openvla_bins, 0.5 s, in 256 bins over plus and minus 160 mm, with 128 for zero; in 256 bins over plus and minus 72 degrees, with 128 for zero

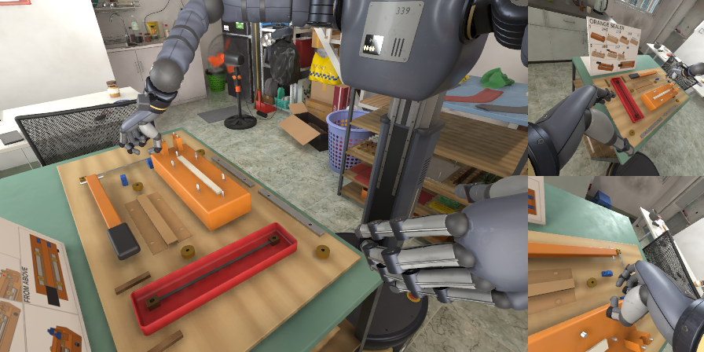R -312 -55 744, 6 83 55, -100 1 10, 11, tips 17 29 107, 18 65 108, 6 44 74, -10 40 66, -21 39 60. L 153 37 278, -17 5 98, 92 -36 18, 96, tips 15 12 123, 21 -106 124, 4 -106 125, -13 -107 122, -28 -104 102. Base. Camera 441, -3 -84 -54

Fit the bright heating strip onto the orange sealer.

64 136 191 129 179 163 30 128 128 128 128 128 128 128 128 128 128 128 128 128 128 128 128 128 128 128 128 128 255 128 128 128 128 128 128 128 128 128 128 128 128 128 128 128 128 128 128
